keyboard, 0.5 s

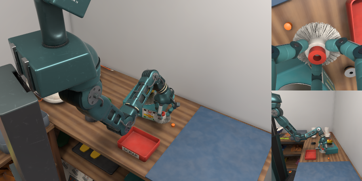R 139 935 1052, 0 100 0, -99 0 -12, 33, tips 0 -24 152, 21 12 152, -23 13 152. Base. Camera 1839, 0 60 80, 100 0 0

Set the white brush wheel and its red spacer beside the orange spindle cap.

> d4 f76 s12 e2 x14
